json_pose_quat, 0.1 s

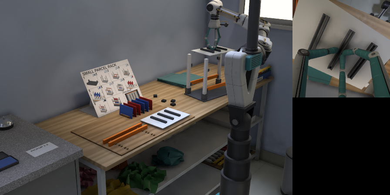R 530 -608 330, -1 0 -100, 21 98 0, 7, tips 0 -15 198, 4 6 196, -4 6 196. Base. Camera -751 1661 945, 60 -72 -36, -77 -64 0
{"arm": {"position": [0.530, -0.608, 0.330], "rotation": [0.003, -0.107, -0.994, -0.002], "gripper": 0.007, "thumb": [0.000, -0.015, 0.198], "index": [0.004, 0.006, 0.196], "middle": [-0.004, 0.006, 0.196]}, "base": [0.000, 0.000, 0.000]}

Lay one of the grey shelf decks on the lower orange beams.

{"arm": {"position": [0.531, -0.612, 0.283], "rotation": [0.002, -0.108, -0.994, 0.003], "gripper": 0.020, "thumb": [0.000, 0.011, 0.189], "index": [-0.017, -0.010, 0.184], "middle": [0.017, -0.010, 0.184]}}
